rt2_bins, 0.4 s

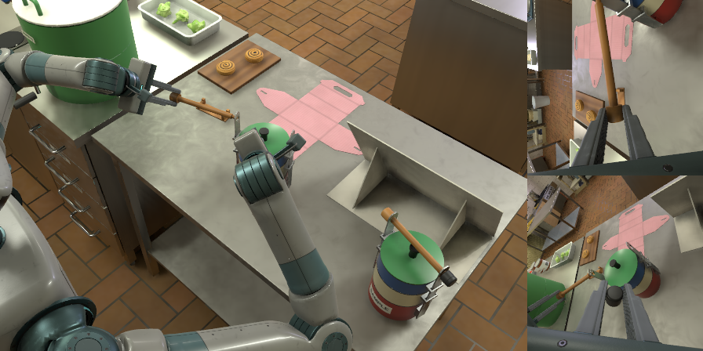R 604 -29 340, 54 60 -59, 3 -71 -70, 25. L 608 352 237, 71 10 -69, -65 -29 -71, 24. Base. Camera 103 -625 1163, 42 50 -76, 77 -64 1

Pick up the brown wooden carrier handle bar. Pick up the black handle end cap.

0 128 128 128 128 128 128 226 133 117 128 128 128 128 254 128 128 128
